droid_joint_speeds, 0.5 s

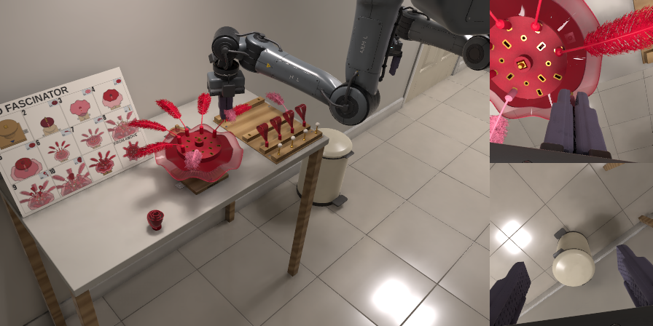R joints 16 -4 -14 74 4 -90 11, 509 -126 962, 0 0 -100, 0 100 0, 94. L joints -13 -1 42 112 33 -105 106, 218 520 1026, -1 -1 -100, 1 -100 1, 6. Torso joints 679. Base. Camera -804 737 1703, 75 -21 -63, -23 -97 5

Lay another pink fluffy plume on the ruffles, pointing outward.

[0.00, 0.00, 0.00, 0.00, 0.00, 0.00, 0.00, 0.00, 0.22, -0.07, 0.40, -0.41, 0.30, 0.32, 0.19, 0.93, 0.000, 0.000, 0.000, 0.000]
